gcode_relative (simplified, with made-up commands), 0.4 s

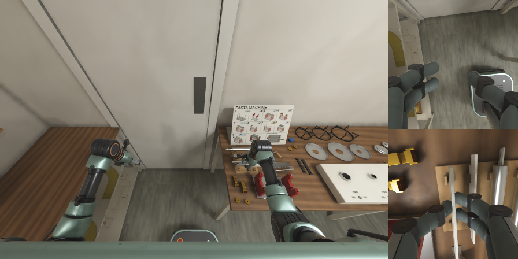R 505 -315 82, 11 0 -99, 99 -1 11, 0, tips 0 -7 145, 12 7 146, -12 7 146. L 458 331 197, 24 0 -97, -16 -99 -4, 36, tips 0 27 146, 12 -26 147, -12 -26 147. Base. Head 0 49. Camera 132 1 843, 65 0 -76, 0 -100 0

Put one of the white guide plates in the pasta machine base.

T1 G91 G1 X-33.4 Y-72.0 Z66.2 A-0.8 B-2.2 C-4.0 S0.2
T2 G91 G1 X0.0 Y0.0 Z0.0 A0.0 B0.0 C0.0 S36.4
